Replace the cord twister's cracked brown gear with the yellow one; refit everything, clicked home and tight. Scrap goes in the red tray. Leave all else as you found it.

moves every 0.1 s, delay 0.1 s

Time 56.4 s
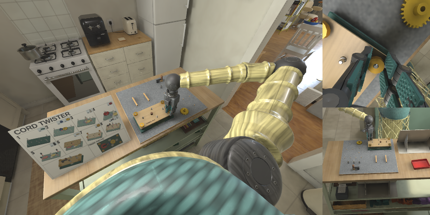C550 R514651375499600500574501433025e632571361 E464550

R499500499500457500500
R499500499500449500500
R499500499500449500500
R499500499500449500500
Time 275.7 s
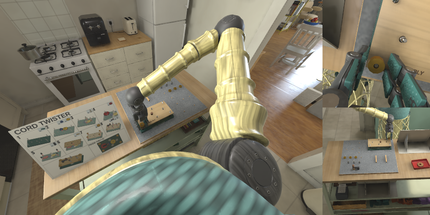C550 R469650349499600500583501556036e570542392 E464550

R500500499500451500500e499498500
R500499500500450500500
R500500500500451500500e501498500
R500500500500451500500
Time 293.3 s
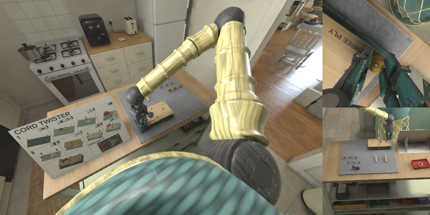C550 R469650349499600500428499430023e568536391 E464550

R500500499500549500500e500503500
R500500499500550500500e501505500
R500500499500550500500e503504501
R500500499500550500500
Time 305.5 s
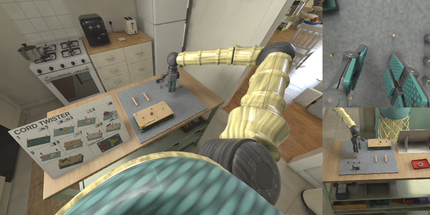C550 R520650433499600499486500599042e620560371 E464550

R520509534501477500500e497505503
R514506524502484500500e498504502
R507503513502492499500e497500502
R501500504501497499500
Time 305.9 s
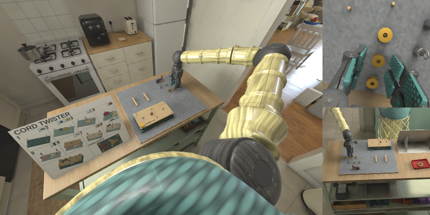C550 R530655448498600500453500588042e618561372 E464550

hold
hold
hold
hold
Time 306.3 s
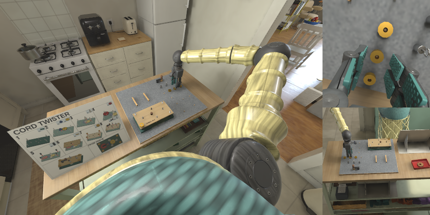C550 R530654449499600500451499587042e617561373 E464550

R499510500
R498520500
R498520500
R499515499
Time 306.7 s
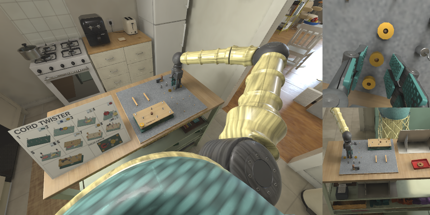C550 R530659449499600500451500587042e616561374 E464550

R500507499
hold
hold
R499499499500500500460
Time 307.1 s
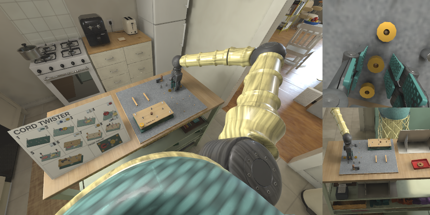C550 R530663449499600500451499587042e615561375 E464550

R500500499500500500460
R500500499500500500460
hold
hold
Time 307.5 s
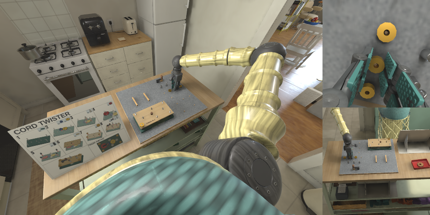C550 R530663449499600500451499587023e615561375 E464550

hold
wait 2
R499489499
R498479497500498500500
R493474488500487500500
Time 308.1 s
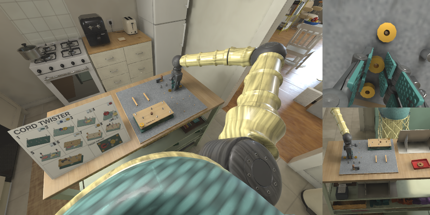C550 R530662449499600500451500587023e615561374 E464550

R488475476500475500500e510501493
R483479468500467500500
R480485463500461500500
R478487461500459500500
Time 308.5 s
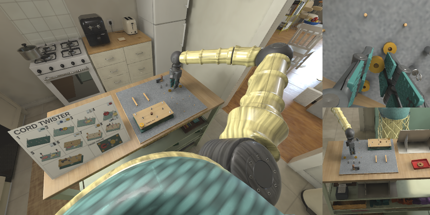C550 R525652440499600501425499566023e619561371 E464550

R479488461500458500500
R480489461499458500500
R479489461499458500500e500499500
R479489461499458500500e499500501
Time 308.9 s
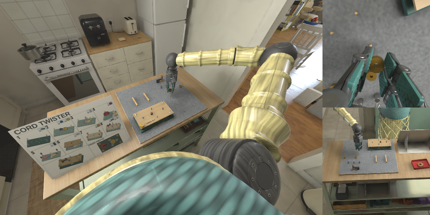C550 R516646423499600501400499508023e621560370 E464550

R479490461499459500500
R479491462499459500500
R480493463499460500500
R484495469499467500500
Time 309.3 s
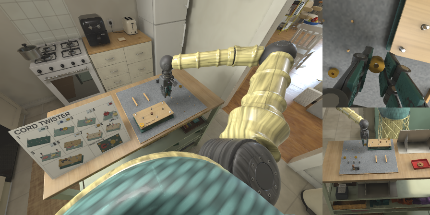C550 R507642406499600501415500447023e620558371 E464550

R488497478500477500500
R494498489500488500500
R498499496
hold
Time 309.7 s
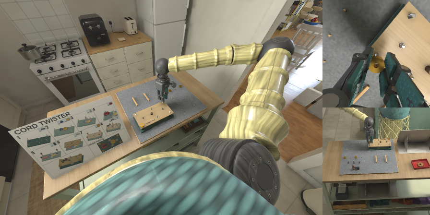C550 R502641397500600501440501420023e617556373 E464550

hold
R500508501
R500516501
R500516500e499508502
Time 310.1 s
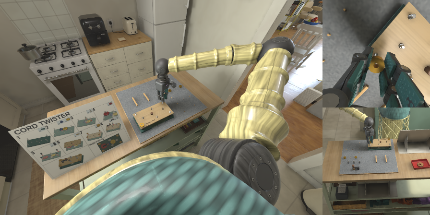C550 R502642397500600500440500420023e617556373 E464550

R500512500500500501500e499508501
R500509499
R500508500
R499505500500500500500
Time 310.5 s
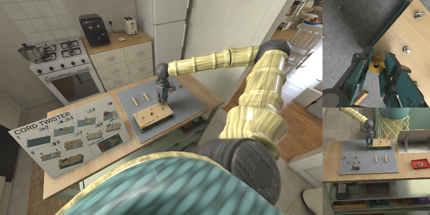C550 R502649397499600500440499420023e616558374 E464550

hold
hold
R500502501500521500500
R500502501500542500500
